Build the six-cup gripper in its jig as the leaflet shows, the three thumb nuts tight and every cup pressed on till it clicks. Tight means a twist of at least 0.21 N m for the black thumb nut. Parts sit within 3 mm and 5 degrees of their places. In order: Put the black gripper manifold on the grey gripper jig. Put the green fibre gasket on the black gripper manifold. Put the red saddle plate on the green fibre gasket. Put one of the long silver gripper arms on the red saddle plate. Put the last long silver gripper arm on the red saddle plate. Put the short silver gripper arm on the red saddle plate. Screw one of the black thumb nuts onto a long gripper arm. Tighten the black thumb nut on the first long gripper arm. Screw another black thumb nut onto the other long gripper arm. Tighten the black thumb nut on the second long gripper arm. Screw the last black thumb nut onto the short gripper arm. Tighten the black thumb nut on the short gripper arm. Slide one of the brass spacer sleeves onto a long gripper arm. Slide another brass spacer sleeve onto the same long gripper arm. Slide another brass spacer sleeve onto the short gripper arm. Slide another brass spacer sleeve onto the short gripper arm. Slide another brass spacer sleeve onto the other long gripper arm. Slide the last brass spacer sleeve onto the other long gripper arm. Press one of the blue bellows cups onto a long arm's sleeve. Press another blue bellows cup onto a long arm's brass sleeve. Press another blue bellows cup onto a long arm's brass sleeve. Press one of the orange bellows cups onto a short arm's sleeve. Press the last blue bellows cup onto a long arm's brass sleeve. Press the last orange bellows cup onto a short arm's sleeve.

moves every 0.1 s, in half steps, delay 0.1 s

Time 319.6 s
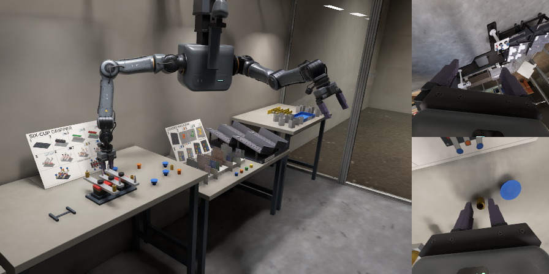C518 R370701665500600500563500578036e372560691 L649581595550583473583464542094e603560694

R500512500
R500506500
hold
hold
R500500500500500500464
hold
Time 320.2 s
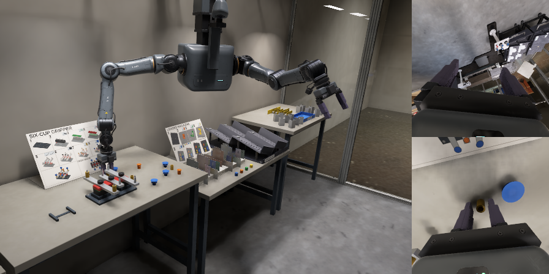C518 R370702665500600500563500578036e372561691 L649581595550583473583464542094e603560694

hold
hold
hold
hold
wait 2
R500464500
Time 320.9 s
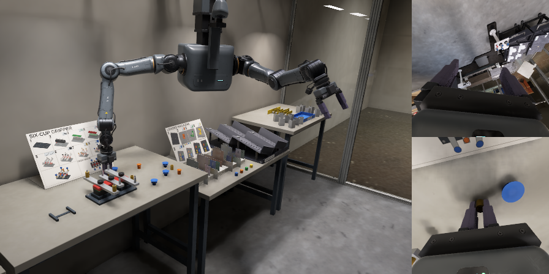C518 R370702665500600500563500578017e372561691 L649581595550583473583464542094e603560694

R499428498
R498406487498500501500
R504400480496500502500e491416527
R506402463495500503500
R508414445492500506500
